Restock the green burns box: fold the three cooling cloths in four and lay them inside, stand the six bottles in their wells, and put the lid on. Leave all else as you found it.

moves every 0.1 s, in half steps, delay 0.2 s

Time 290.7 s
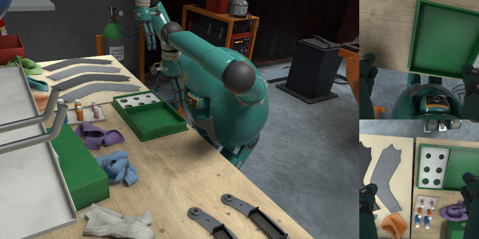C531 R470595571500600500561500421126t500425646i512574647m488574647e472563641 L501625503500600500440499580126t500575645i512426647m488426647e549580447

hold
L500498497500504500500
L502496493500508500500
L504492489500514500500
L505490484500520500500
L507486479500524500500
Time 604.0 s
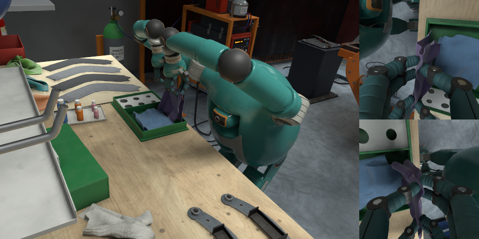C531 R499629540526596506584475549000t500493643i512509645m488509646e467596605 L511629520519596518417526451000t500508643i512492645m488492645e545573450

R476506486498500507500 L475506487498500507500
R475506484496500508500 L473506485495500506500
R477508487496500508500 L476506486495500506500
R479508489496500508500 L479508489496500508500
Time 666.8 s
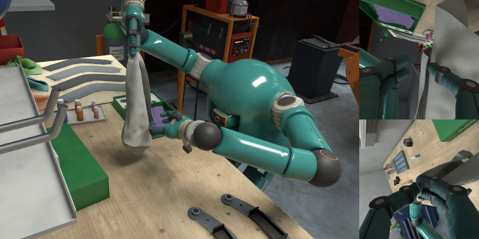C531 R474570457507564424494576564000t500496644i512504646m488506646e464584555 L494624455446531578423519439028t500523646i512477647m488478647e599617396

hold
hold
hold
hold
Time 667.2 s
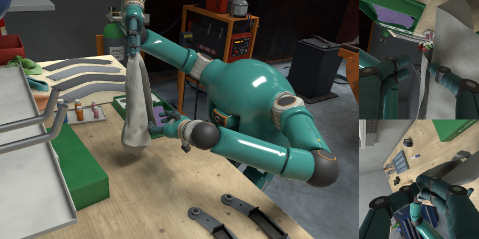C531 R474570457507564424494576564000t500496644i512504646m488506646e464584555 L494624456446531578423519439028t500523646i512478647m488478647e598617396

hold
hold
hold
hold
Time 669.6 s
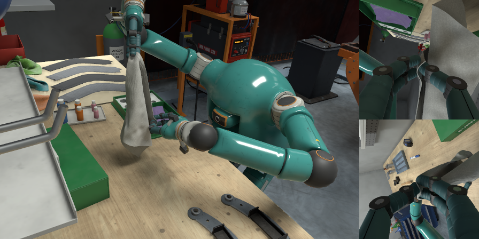C531 R474570457507564424494576564000t500496644i512504646m488506646e464584555 L492624455446531578423519439000t500507647i512495648m488493648e597618396

Lt500487494i500511495m500508496
Lt500482491i500514493m500511493
Lm500512494
hold
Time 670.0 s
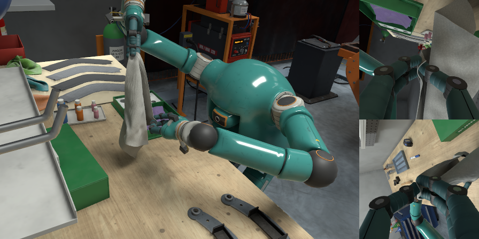C531 R474570457507564424494576564000t500496644i512504646m488506646e464584555 L492624455446531578423519439000t500506647i512496648m488494648e597618396

hold
hold
hold
hold
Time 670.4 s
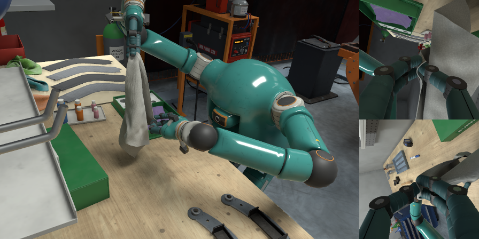C531 R474570457507564424494576564000t500496644i512504646m488506646e464584555 L492624455446531578423519439000t500506646i512497647m488493647e597618396

hold
hold
hold
hold
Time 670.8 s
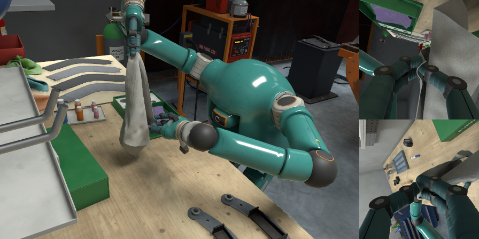C531 R474570457507564424494576564000t500496644i512504646m488506646e464584555 L492624455446531578423519439000t500506646i512497647m488493647e597618396

hold
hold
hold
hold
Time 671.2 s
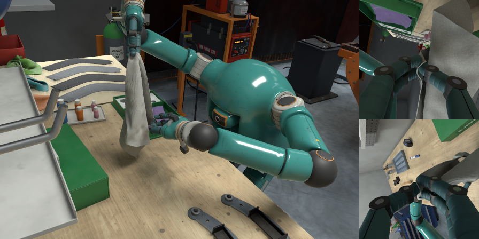C531 R474570457507564424494576564000t500496644i512504646m488506646e464584555 L492624455446531578423519439000t500506646i512497647m488493647e597618396

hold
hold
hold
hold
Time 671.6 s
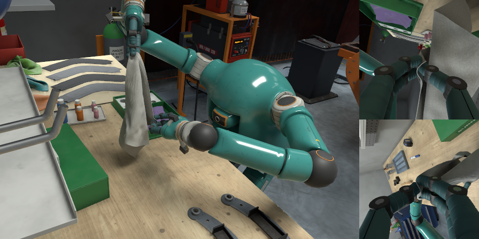C531 R474570457507564424494576564000t500496644i512504646m488506646e464584555 L492624455446531578423519439000t500506646i512497647m488493647e597618396

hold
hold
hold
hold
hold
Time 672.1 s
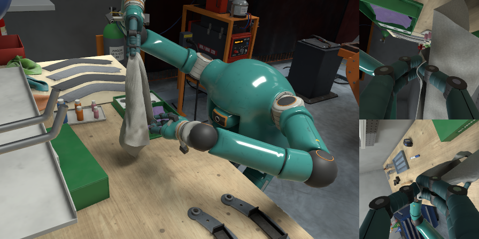C531 R474570457507564424494576564000t500496644i512504646m488506646e464584555 L492624455446531578423519439000t500506646i512497647m488493647e597618396

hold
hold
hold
R499500498500502500500 L504500495497498500500
R499502498502504499500 L507496487492496499500
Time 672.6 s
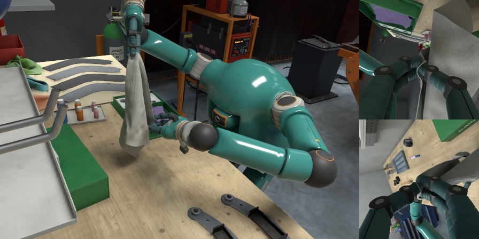C531 R474570457507564424494576564000t500496644i512504646m488506646e464584555 L492624455446531578423519439000t500506646i512497647m488493647e597618396

R500504497503504498500 L512492480487494500500
R498504497503506498500 L516492475482494499500
R495506494503508498500 L517488469479492499500
R494508492504510499500 L517486467479492499500
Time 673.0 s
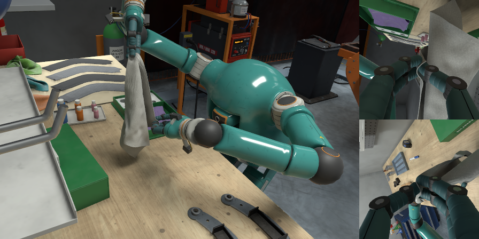C531 R474571457506566425497576565000t500496644i512504646m488506646e464584555 L494623452443537574425514435000t500506646i512497647m488493647e599615396

R495510491504510499500 L519486465476492498500
R495510491505508496500 L519484465476490498500
R494512492505508496500 L519482465478490497500i500512494
R493512491505510496500 L520482464476492496500
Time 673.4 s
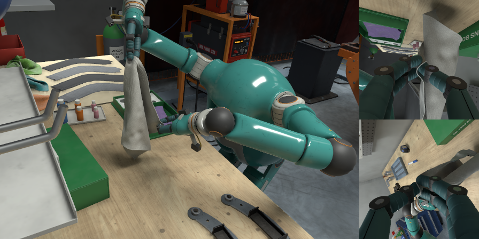C531 R472572455501568426502574568000t500496644i512504646m488506646e465583553 L498621444439549562430503429000t500506646i512497647m488493647e605608397

R493514488506512495500 L521480461477492493500e516468508
R492514486506512495500 L519478460478492492500e512468509
R491516485505510494500 L521476458479492489500
R489518483507510492500 L521474458479492489500
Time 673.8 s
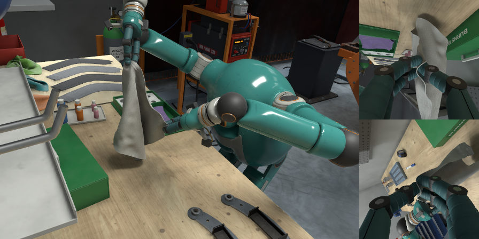C531 R471575452498571430510570570000t500496644i512504646m488506646e466583551 L503617436438561549434494425000t500506646i512497647m488494647e610602398

R489520483507512492500 L519472460479492489500
R489520483505512494500 L518474461479490489500
R489520483506512495500 L515474463477492490500
R489518483508510494500 L511472466477492490500
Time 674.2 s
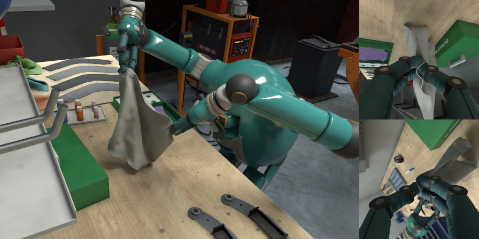C531 R468580448496575434521565573000t500496644i512504646m488506646e468583546 L508611425441574532439486422000t500506646i512497647m488494647e611595400

R491516485507510492500 L511472471480490490500
R492516486505510491500 L508474474480490490500
R490516487506508488500 L506474475477492490500
R490516487506508488500 L504472476477492490500
